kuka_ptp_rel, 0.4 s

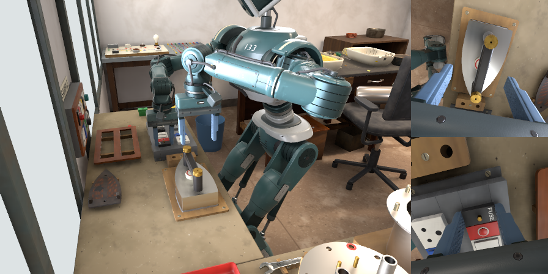R joints 76 14 -85 93 -105 92 -5, 427 7 50, 2 0 -100, 99 -10 2, 44. L joints 100 66 -87 114 99 -100 -48, 398 296 196, 0 0 -100, 99 -11 0, 75. Torso joints 349. Base. Camera 648 979 560, -33 -83 -45, -93 37 0

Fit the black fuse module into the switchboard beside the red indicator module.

R: PTP_REL {A1 1.52, A2 0.36, A3 1.19, A4 1.60, A5 1.33, A6 1.54, A7 0.85}
R: GRIP(54.8)
L: PTP_REL {A1 0.18, A2 0.29, A3 0.14, A4 0.59, A5 0.11, A6 -0.09, A7 0.32}
